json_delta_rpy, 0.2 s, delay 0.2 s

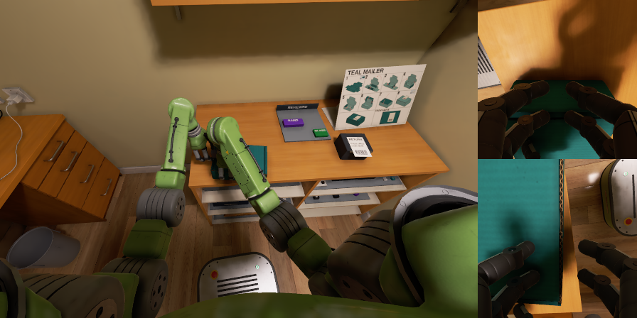R 479 -21 851, 8 -2 -100, -97 21 -8, 46, tips 19 -31 146, 18 30 146, -18 31 147, -18 -29 146. L 569 56 846, -4 -22 -98, 97 -24 2, 16, tips 19 16 146, 18 -17 147, -18 -16 146, -18 16 147. Base. Camera 101 -10 1474, 56 -8 -82, -15 -99 0

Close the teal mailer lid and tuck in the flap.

{"right": {"position": {"x": -0.2, "y": -0.8, "z": -2.6}, "rotation": {"roll": 0.1, "pitch": 0.3, "yaw": 0.0}, "ring": {"ring_x": 0.0, "ring_y": -2.8, "ring_z": -0.1}}}
